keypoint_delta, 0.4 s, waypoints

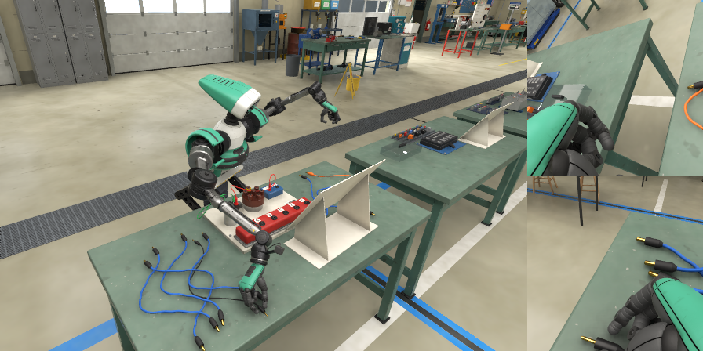R 21 902 744, 34 85 -40, -78 1 -63, 9, tips 15 30 124, 15 63 126, 7 44 74, -10 40 66, -22 39 59. L 399 648 1809, 0 100 -1, -99 0 11, 16, tips 18 -25 106, 17 -68 108, 6 -44 74, -10 -40 66, -21 -39 60. Base. Camera 917, 2 48 88, 100 -4 0

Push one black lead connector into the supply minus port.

R511498509497501498504501503t500500500i500500500m500500500r500500500l500500499 L500500500496500500504500499t500500500i500500500m500500500r500500500l501500499
